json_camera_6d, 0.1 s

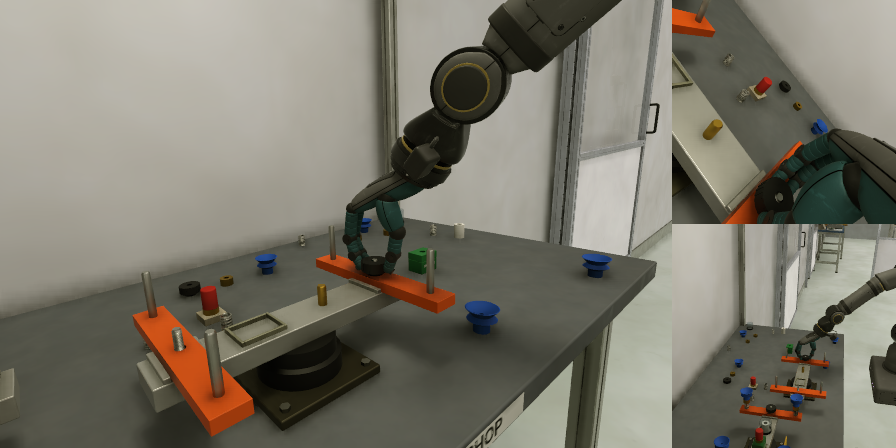R 46 45 457, 5 97 22, -75 -11 65, 23, tips 11 22 104, 18 58 105, 3 57 105. Base. Camera 247, -6 -97 -23
{"arm": {"position": [0.046, 0.045, 0.457], "rotation": [-0.655, 0.202, -0.728, -0.754, -0.110, 0.648], "gripper": 0.023, "thumb": [0.011, 0.022, 0.104], "index": [0.018, 0.058, 0.105], "middle": [0.003, 0.057, 0.105]}, "base": [0.000, 0.000, 0.000]}

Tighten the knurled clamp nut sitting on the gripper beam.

{"arm": {"position": [0.045, 0.046, 0.457], "rotation": [-0.885, 0.154, -0.438, -0.462, -0.180, 0.869], "gripper": 0.008, "thumb": [0.017, 0.046, 0.096], "index": [0.017, 0.040, 0.099], "middle": [0.003, 0.048, 0.102]}, "base": [0.000, 0.000, 0.000]}
